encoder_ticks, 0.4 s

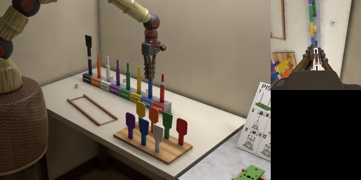R joints 27 38 20 68 0 53 -116, 667 -326 177, 0 -1 -100, 100 -1 0, 14. Torso joints 281. Base. Camera -670 -1440 889, 67 61 -42, 67 -74 0
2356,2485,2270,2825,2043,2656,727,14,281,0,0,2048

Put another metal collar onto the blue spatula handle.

2356,2491,2272,2823,2044,2652,726,28,281,0,0,2048
